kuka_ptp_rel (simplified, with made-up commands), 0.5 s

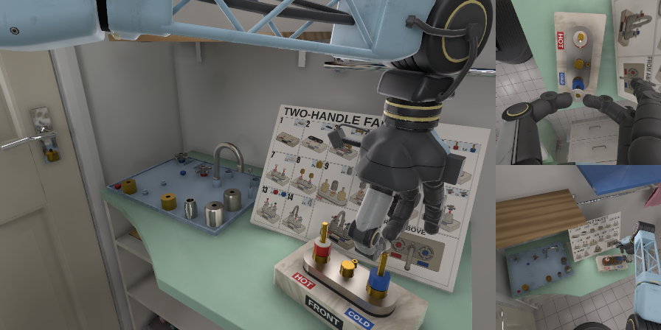R joints 20 20 -13 78 5 82 -22, 645 -330 971, 0 0 -100, 98 -19 0, 16, tips 0 -22 158, 30 100 174, 0 18 160, -30 100 174. Torso joints 172. Camera 249 -393 1250, 72 56 -40, 61 -79 -1

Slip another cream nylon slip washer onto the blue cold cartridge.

PTP_REL {A1 0.44, A2 0.33, A3 -0.06, A4 -0.17, A5 0.22, A6 -0.05, A7 -0.62}
GRIP(1.8)
SET_middle({middle_x 0.0, middle_y 0.5, middle_z 0.9})
